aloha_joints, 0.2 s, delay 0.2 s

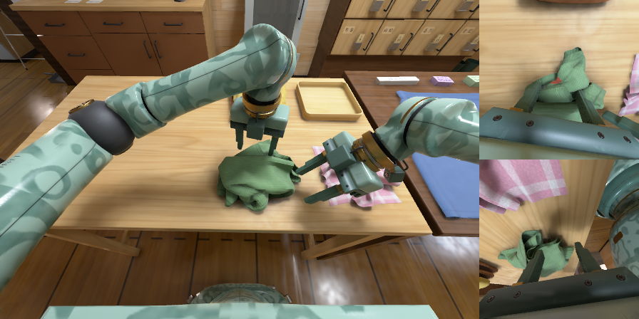R joints 85 69 -75 136 120 -71 -13, 383 -149 61, -4 59 -81, -100 -7 0, 60. L joints 91 3 -71 91 128 -139 -59, 483 -41 70, 0 0 -100, -26 -96 0, 67. Torso joints 189. Base. Head 0 55. Camera 208 0 410, 57 0 -82, 0 -100 0
[1.584, 0.051, -1.231, 1.591, 2.227, -2.420, -1.033, 0.61, 1.486, 1.204, -1.316, 2.378, 2.087, -1.244, -0.219, 0.54, 0.189, 0.000, 0.000, 0.000, -0.002, 0.962]

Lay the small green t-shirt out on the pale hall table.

[1.551, 0.051, -1.229, 1.589, 2.187, -2.412, -1.052, 0.61, 1.486, 1.204, -1.316, 2.378, 2.087, -1.244, -0.219, 0.54, 0.189, 0.000, 0.000, 0.000, -0.003, 0.962]
